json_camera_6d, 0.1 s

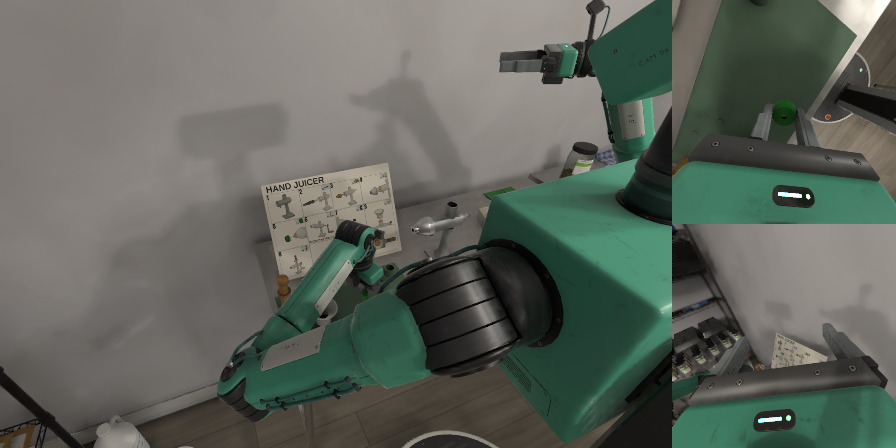R 365 -349 753, -93 -12 35, 36 -52 77, 110. L 84 188 950, 20 75 63, 65 38 -66, 33. Base. Camera 796, -1 -80 -60
{"right": {"position": [0.365, -0.349, 0.753], "rotation": [-0.089, -0.844, -0.530, 0.361, -0.523, 0.772], "gripper": 0.110}, "left": {"position": [0.084, 0.188, 0.950], "rotation": [0.732, -0.540, 0.416, 0.652, 0.379, -0.656], "gripper": 0.033}, "base": [0.000, 0.000, 0.000]}

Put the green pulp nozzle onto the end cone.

{"right": {"position": [0.365, -0.349, 0.753], "rotation": [-0.089, -0.843, -0.531, 0.361, -0.524, 0.772], "gripper": 0.110}, "left": {"position": [0.105, 0.161, 0.967], "rotation": [0.511, -0.756, 0.409, 0.748, 0.157, -0.645], "gripper": 0.020}, "base": [0.000, 0.000, 0.000]}
